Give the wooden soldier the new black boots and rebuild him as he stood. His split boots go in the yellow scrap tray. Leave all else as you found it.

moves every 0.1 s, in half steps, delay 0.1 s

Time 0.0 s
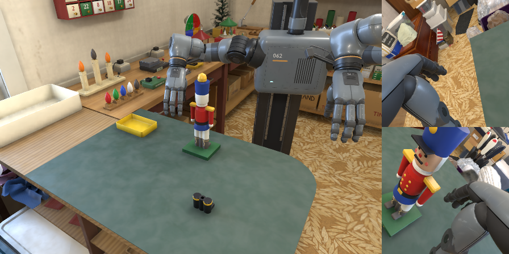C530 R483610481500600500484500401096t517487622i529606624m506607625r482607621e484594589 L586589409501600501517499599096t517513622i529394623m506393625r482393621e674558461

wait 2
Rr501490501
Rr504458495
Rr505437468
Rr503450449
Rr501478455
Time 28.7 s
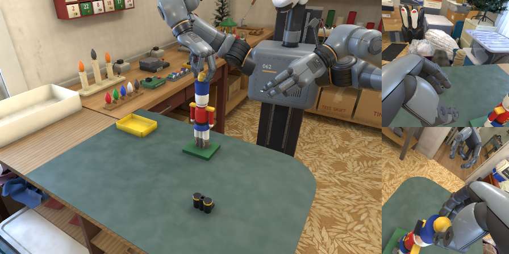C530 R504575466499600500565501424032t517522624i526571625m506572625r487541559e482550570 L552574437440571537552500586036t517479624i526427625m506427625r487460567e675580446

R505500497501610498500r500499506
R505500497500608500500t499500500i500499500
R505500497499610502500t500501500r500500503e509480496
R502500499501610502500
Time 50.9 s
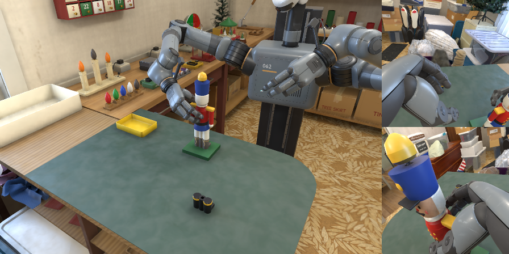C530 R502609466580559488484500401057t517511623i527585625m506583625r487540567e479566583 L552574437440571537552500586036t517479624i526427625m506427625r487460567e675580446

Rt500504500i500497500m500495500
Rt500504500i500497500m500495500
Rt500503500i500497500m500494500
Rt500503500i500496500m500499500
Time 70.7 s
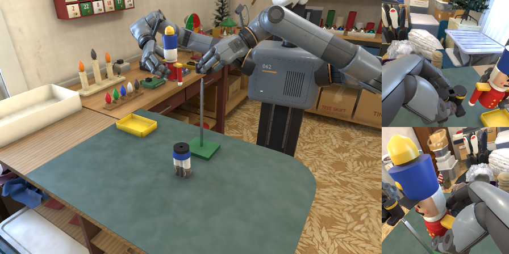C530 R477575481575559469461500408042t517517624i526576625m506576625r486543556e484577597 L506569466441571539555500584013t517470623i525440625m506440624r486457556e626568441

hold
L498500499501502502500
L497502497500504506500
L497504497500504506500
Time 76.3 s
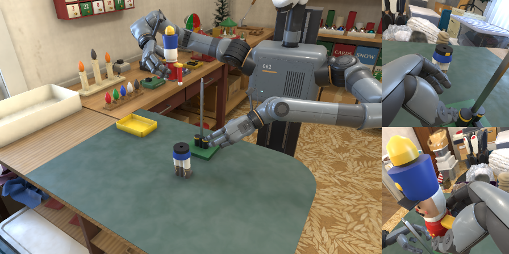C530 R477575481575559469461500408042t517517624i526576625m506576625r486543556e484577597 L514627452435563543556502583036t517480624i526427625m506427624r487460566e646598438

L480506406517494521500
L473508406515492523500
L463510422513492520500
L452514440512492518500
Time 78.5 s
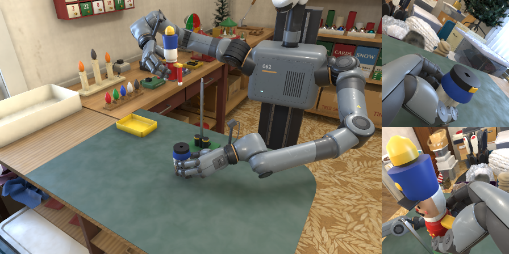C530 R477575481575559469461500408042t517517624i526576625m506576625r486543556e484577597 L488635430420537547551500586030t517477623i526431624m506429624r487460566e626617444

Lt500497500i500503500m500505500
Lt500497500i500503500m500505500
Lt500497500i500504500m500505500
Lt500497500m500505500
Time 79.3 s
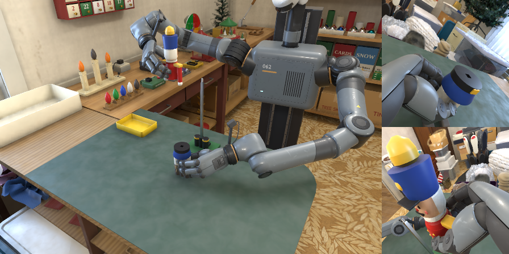C530 R477575481575559469461500408042t517517624i526576625m506576625r486543556e484577597 L488635430420537547550500586016t517472624i525439625m506439625r487460566e626616444

Lt501489497i500503498m500506498r500500497
Lt501487497i500505498m500506498
Lt501489497r500500497
Li500506499m500506498r500500497
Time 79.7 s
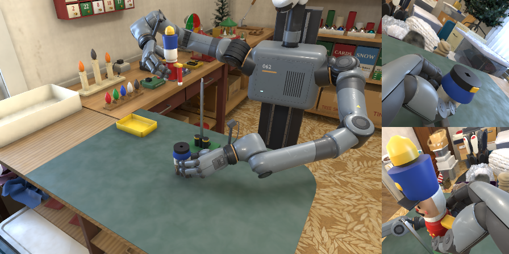C530 R477575481575559469461500408042t517517624i526576625m506576625r486543556e484577597 L488635430420537547550500586014t517470623i525438624m506439625r487460564e626616444

L500498500r500500497
L500484500r500500497
L500466500
L500442500r500499497
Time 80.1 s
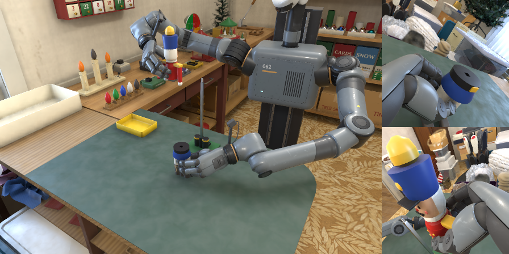C530 R477575481575559469461500408042t517517624i526576625m506576625r486543556e484577597 L488634430420537547550500586014t517470623i525439625m506440625r487460560e626615444

L500424500
L502410501
L501402502r500499499
L499398502
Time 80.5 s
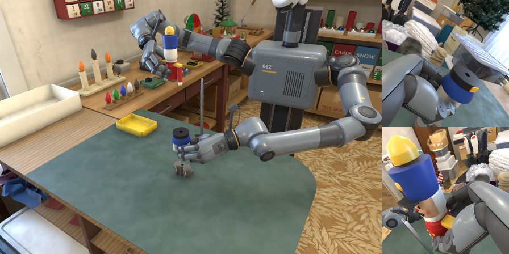C530 R477575481575559469461500408042t517517624i526576625m506576625r486543556e484577597 L488619430420537547550500586014t517470623i525439625m506440625r487459558e626605440

L499396502500502500500
L501398502
L505398505
L508398515
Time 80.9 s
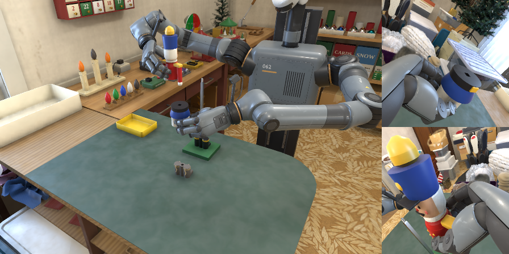C530 R477575481575559469461500408042t517517624i526576625m506576625r486543556e484577597 L488597430420538547551500586014t517470623i525439625m506440625r487458557e625593439

L512402526
L520416543
L528428557
L535452571
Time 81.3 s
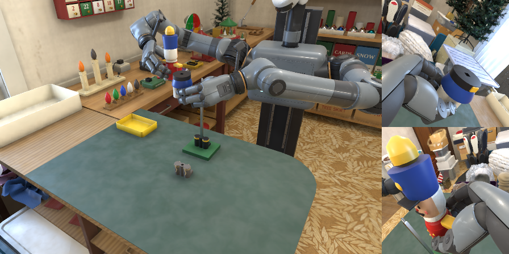C530 R477575481575559469461500408042t517517624i526576625m506576625r486543556e484577597 L491576436420538547551500586014t517470623i525439625m506440625r487458557e627581439

L540472583
L541488588500502500500
L538494583
L531498568
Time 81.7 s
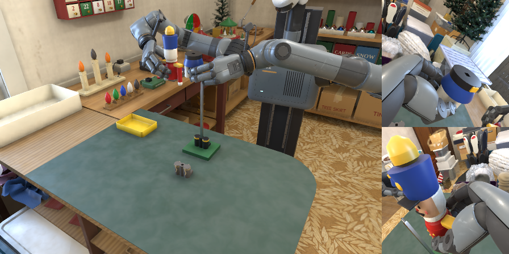C530 R477575481575559469461500408042t517517624i526576625m506576625r486543556e484577597 L499569453420538547551500586014t517470623i525439625m506440625r487458557e635572439

L523502552
L515512531
L507518512
L501516502e504500499
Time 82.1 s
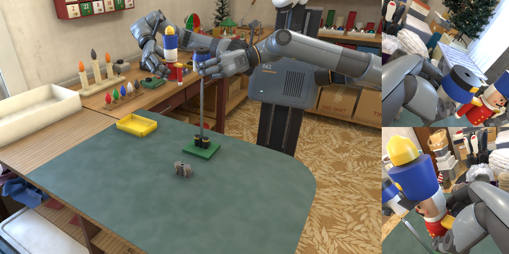C530 R477575481575559469461500408042t517517624i526576625m506576625r486543556e484577597 L505570465420538547551500586014t517470623i525439625m506440625r487458557e639570439

hold
hold
hold
hold
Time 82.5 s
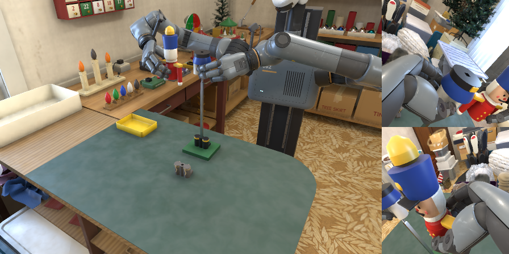C530 R477575481575559469461500408042t517517624i526576625m506576625r486543556e484577597 L505572465421538548551499586014t517470623i525439625m506440625r487458557e639569439

hold
L501502498
L502506499t500489497m500506497r500499499
L502510501
L500510500499502502500
L500510500
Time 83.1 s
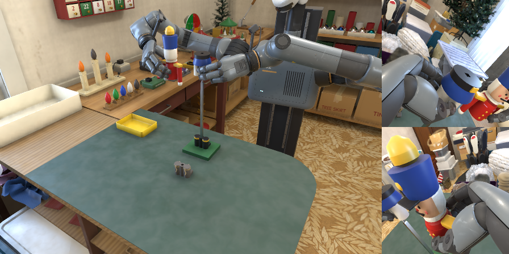C530 R477575481575559469461500408042t517517624i526576625m506576625r486543556e484577597 L505573465421538548551500586014t517470623i525439625m506440624r486457556e639570439

L500510500500500500500
L502510501
L502510501
L502510501
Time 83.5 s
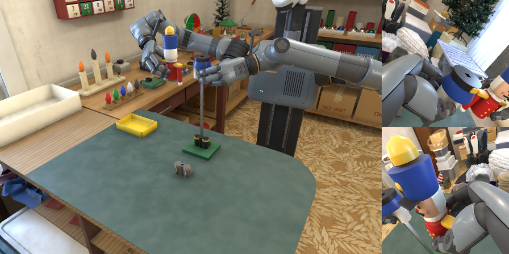C530 R477575481575559469461500408042t517517624i526576625m506576625r486543556e484577597 L505576465421537548552500585014t516470623i525439625m506440624r486457556e639571439

L500510500
L500510500
L500510500
L502510501
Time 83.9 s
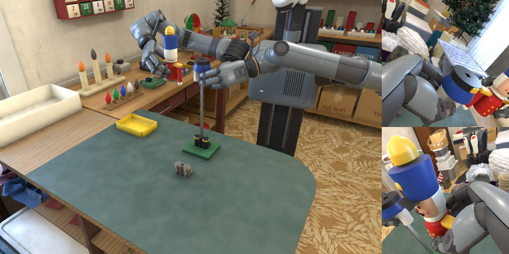C530 R477575481575559469461500408042t517517624i526576625m506576625r486543556e484577597 L505578465421537548552500585014t516470623i525439625m506440624r486457556e640573439

L502508501
L502508501
L500510500
L500510500
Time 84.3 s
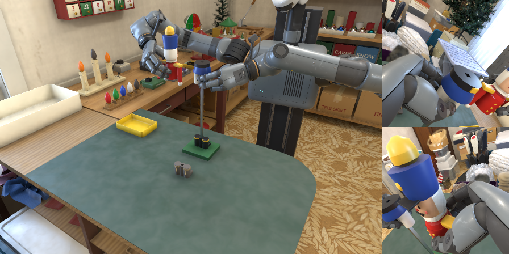C530 R477575481575559469461500408042t517517624i526576625m506576625r486543556e484577597 L505580465421537548552500585014t516470623i525439625m506440624r486457556e640574438

L500508500
hold
hold
hold
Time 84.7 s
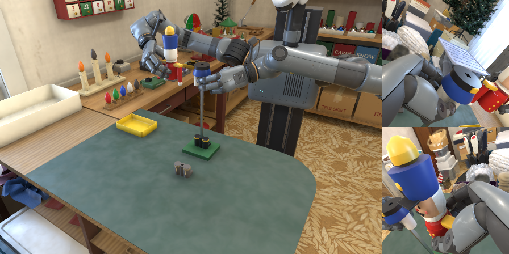C530 R477575481575559469461500408042t517517624i526576625m506576625r486543556e484577597 L505582465421537548552500585014t516470623i525439625m506440624r486457556e640574438

L502516499
L501534498
L500552500
L500566500
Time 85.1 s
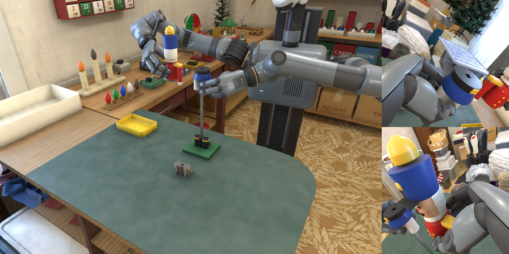C530 R477575481575559469461500408042t517517624i526576625m506576625r486543556e484577597 L505587465421537548552500585014t516470623i525440625m506440624r486457556e640576438

L500580500
L500586500
Re500502500 L501588498e500550500
L501588498
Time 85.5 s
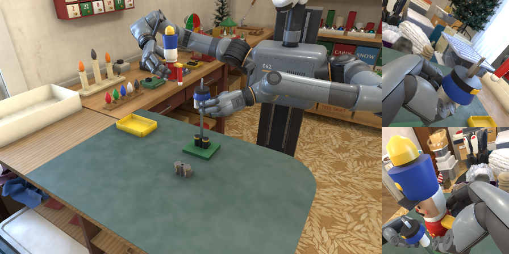C530 R477575481575559469461500408042t517517624i526576625m506576625r486543556e484577597 L505607465421537549552500585014t516470623i525440625m506440624r486457556e640589437

L500586500
L501582498
L501570498
L501556498
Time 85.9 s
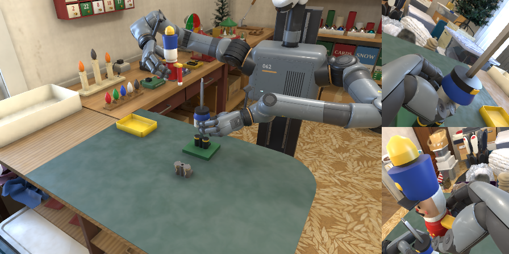C530 R477575481575559469461500408042t517517624i526576625m506576625r486543556e484577597 L505623465421537549552500585014t516470623i525440625m506440624r486457556e640599438

L500540500
L500528500t501491498i500503499m500504499
L501514498t500497500i500501500m500501500
L501506498t500501500i500499500m500499500
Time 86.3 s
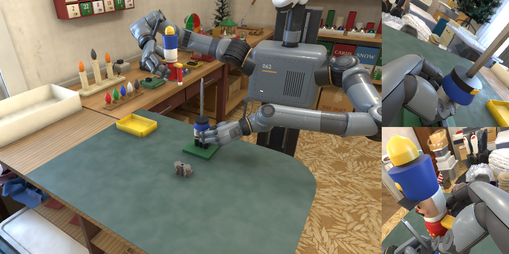C530 R477575481575559469461500408042t517517624i526576625m506576625r486543556e484577597 L505631465421537549552500585014t516471624i525440625m506440625r486457556e640606439

Lt500501500i500499500
Lt500501500i500498500m500498500
Lt500502500i500497500m500497500
Lt500505499i501493500m500493500r500501502
Lt501509499i501490500m500490500r500501505
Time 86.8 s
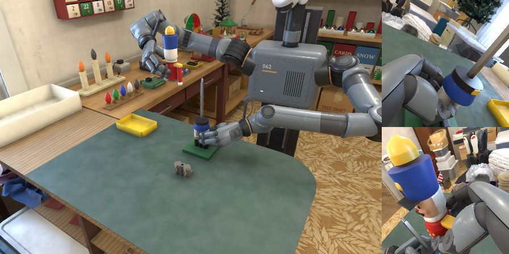C530 R477575481575559469461500408042t517517624i526576625m506576625r486543556e484577597 L505631465421537548552500585019t516473624i525437625m506438625r486457556e640607439

Lt501506500m500491500r500501505
Lt500502500r500501505
Li500498500r500501505
R499492502 L507496498t500499500r500501505
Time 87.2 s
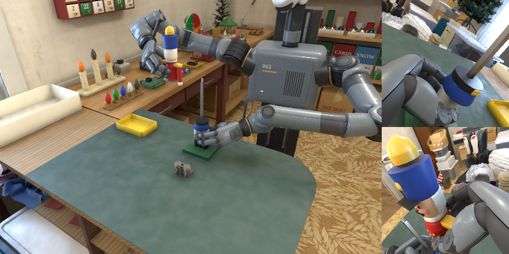C530 R477575481575559469461500408042t517517624i526576625m506576625r486543556e484577597 L505631465421537548552500585036t517480623i526428625m506427624r487459562e640607439

R499478502 L522490489
R504464499 L539480477
R510452494500498500500t500514497i501495499m499493498 L554472467
R520450487500494500500 L566460464499502498500e565426497
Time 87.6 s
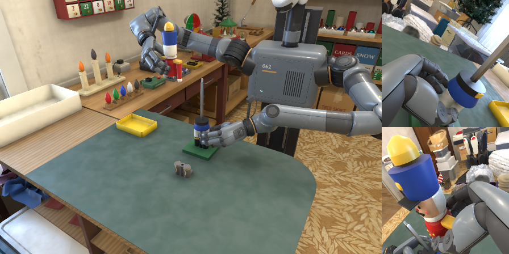C530 R477571481575559469461500408042t517517624i526576625m506576625r486543556e484576596 L509629462421537548552500585036t517480623i526427625m506427624r487460566e645604439

R535462476500488500500 L568448464497504495500e562392500
R545476473500484500500 L560440470495506495500e551380510
R544490475502486501500 L545444479495506495500e537394516
R540496475501486502500 L535450486498508493500e523406521
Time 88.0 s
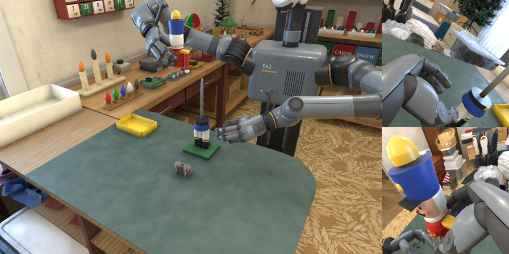C530 R484563477577559475469500405042t516518623i526577624m506576625r486543556e482570591 L523619455423540549553500584036t517480623i526427625m506427624r487459566e659584439

R540498475500486500500 L532454488498508493500e522406527
R535500478500488500500t502514498i500494500m499493498 L527454482495504495500e530458520
R529500483500490500500 L525456484497504497500e541522509
R529498483500492500500 L528464489499506498500e542546505
